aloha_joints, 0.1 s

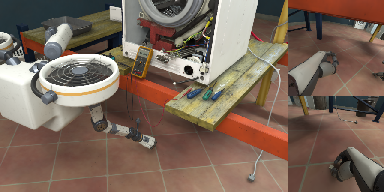R joints 10 -7 38 49 -73 -13 115, 431 -339 28, 53 10 -84, 18 -98 0, 8, tips 15 30 123, 16 64 124, 6 44 73, -10 40 65, -21 39 59. L joints -20 53 -45 130 -39 -36 126, 298 71 256, 26 -67 -70, -95 -29 -9, 0, tips 33 -78 94, 28 -110 122, 6 -40 64, -10 -38 59, -22 -38 55. Torso joints 17. Camera -779 -915 1238, 75 39 -53, 47 -88 1
[-0.352, 0.932, -0.784, 2.271, -0.685, -0.633, 2.196, 0.00, 0.033, -0.078, 0.094, 0.028, -0.110, 0.122, 0.006, -0.040, 0.064, -0.010, -0.038, 0.059, -0.022, -0.038, 0.055, 0.171, -0.115, 0.667, 0.856, -1.265, -0.230, 2.002, 0.09, 0.015, 0.030, 0.123, 0.016, 0.064, 0.124, 0.006, 0.044, 0.073, -0.010, 0.040, 0.065, -0.021, 0.039, 0.059, 0.017]

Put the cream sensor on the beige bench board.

[-0.352, 0.932, -0.783, 2.272, -0.685, -0.633, 2.197, 0.00, 0.033, -0.078, 0.095, 0.028, -0.110, 0.122, 0.006, -0.040, 0.064, -0.010, -0.037, 0.059, -0.022, -0.038, 0.055, 0.221, -0.089, 0.628, 0.756, -1.426, -0.302, 2.199, 0.10, 0.015, 0.025, 0.124, 0.015, 0.068, 0.125, 0.006, 0.044, 0.074, -0.010, 0.040, 0.066, -0.021, 0.039, 0.060, 0.017]
